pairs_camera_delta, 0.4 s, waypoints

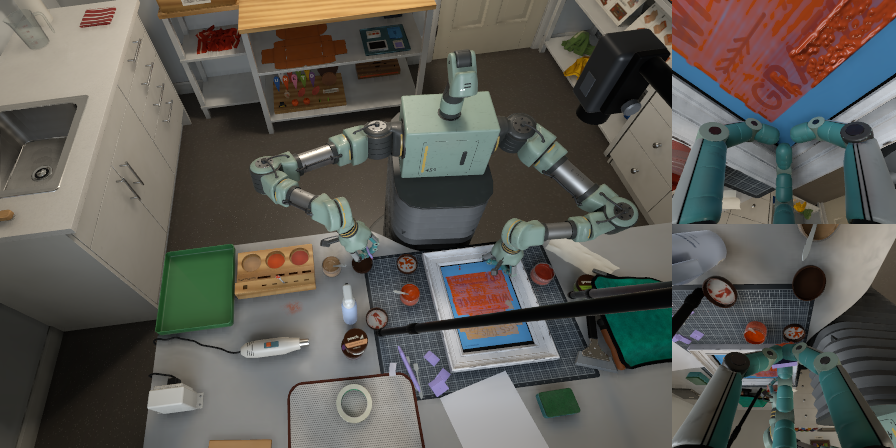R 95 83 1221, 40 46 79, 37 -87 32, 1, tips 0 -8 146, 7 0 146, -9 7 147. L 561 137 1371, 13 46 88, -98 -7 18, 13, tips 0 16 131, 12 -7 130, -12 -7 130. Base. Camera 1280, -7 -53 -84

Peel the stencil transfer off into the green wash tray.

R: position x=+0 y=+0 z=+0 rotation rx=+0.0 ry=-0.1 rz=+0.1 grip=-1 thumb thumb_x=+0 thumb_y=+10 thumb_z=-6 index index_x=-15 index_y=-5 index_z=-9 middle middle_x=+16 middle_y=-12 middle_z=-11 | L: position x=+0 y=+0 z=+0 grip=-13 thumb thumb_x=+0 thumb_y=-5 thumb_z=+2 index index_x=-4 index_y=+2 index_z=+3 middle middle_x=+4 middle_y=+2 middle_z=+3 | base forward=+0 left=+0 turn_left=+0.0
